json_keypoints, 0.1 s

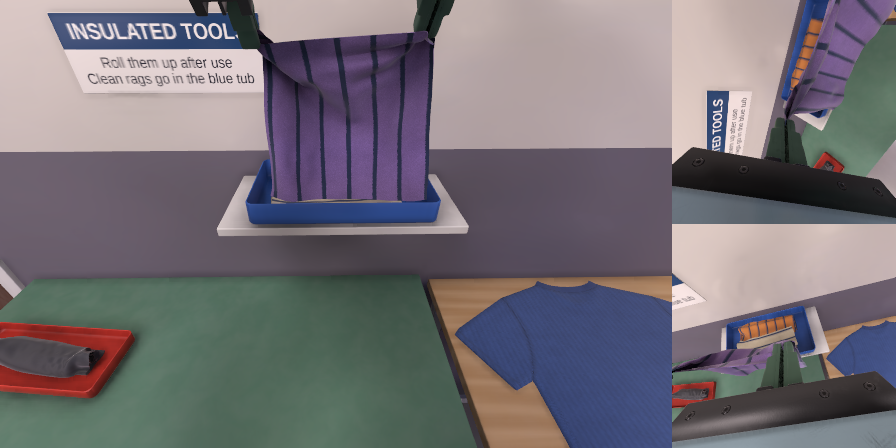R 498 -99 623, 68 0 -73, 1 -100 0, 3. L 499 96 613, 68 2 -73, -73 -5 -68, 2. Base. Head 0 36. Camera 106 0 634, 81 0 -58, 0 -100 0
{"right": {"points": [416.4, -99.6, 711.2, 498.0, -88.0, 623.2, 498.2, -110.5, 623.3]}, "left": {"points": [417.4, 93.6, 701.4, 491.0, 95.9, 606.0, 507.0, 97.0, 620.9]}, "base": [0.0, 0.0, 0.000], "head": [0.000, 0.621]}

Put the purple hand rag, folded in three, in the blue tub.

{"right": {"points": [438.9, -99.9, 708.7, 521.9, -86.9, 622.2, 522.2, -111.8, 622.3]}, "left": {"points": [439.6, 94.8, 698.7, 515.2, 97.0, 605.0, 529.6, 98.0, 618.8]}, "base": [0.1, 0.0, 0.000]}
